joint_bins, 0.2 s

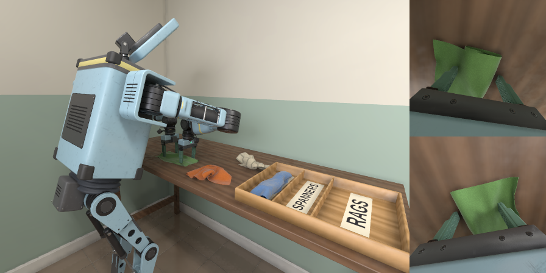R joints 92 32 -97 116 71 -80 -4, 372 -96 856, -1 4 -100, -100 0 1, 88. L joints 111 19 -118 112 82 -61 3, 372 53 857, -1 -4 -100, 100 -1 -1, 88. Torso joints 467. Base. Camera -409 -887 1246, 74 63 -22, 65 -76 2

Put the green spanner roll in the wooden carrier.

126 128 127 127 126 129 127 204 126 127 127 127 126 129 128 203 128 128 128 128
